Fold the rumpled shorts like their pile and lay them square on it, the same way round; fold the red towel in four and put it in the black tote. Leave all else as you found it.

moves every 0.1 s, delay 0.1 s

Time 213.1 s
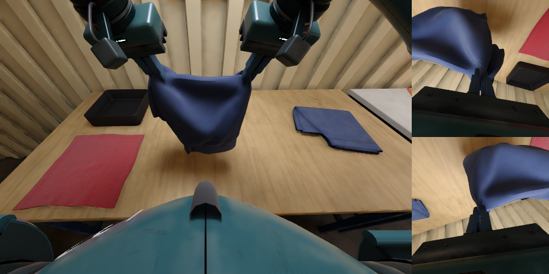C548 R525535336483588544401485492004e601522304 L474535336518588544402516508005e394497287 E500548

B503472496
B503470495
B503469495
B503467495
B503466495
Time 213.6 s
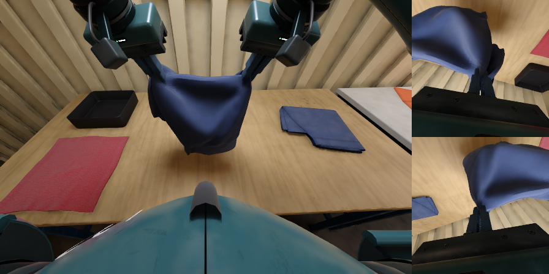C548 R525535336483588544401485492004e601522303 L474535336518588544402516508005e394497287 E500548

B503465494
B503464494
B503463494
B504461495
B504461494
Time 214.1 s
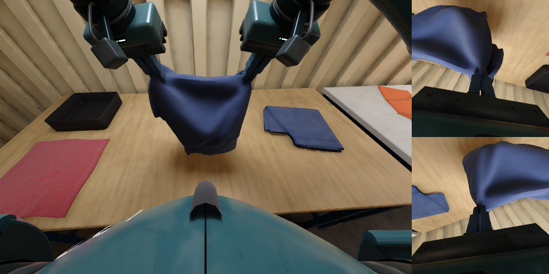C548 R525535336483588544401485492004e604522304 L474535336518588544402516508005e397497287 E500548

B504461494
B503460494
B503459494
B503459494
B504459494
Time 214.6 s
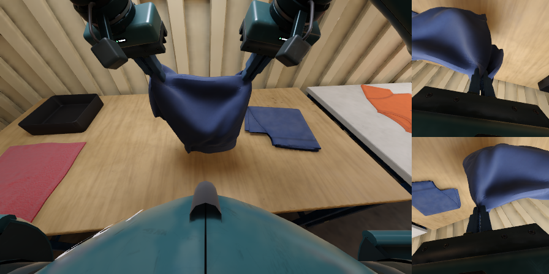C548 R525535336483588544401485492004e602522303 L474535336518588544402516508005e394497287 E500548

B504459494
B504460493
B504460493
B503461494
B503461494
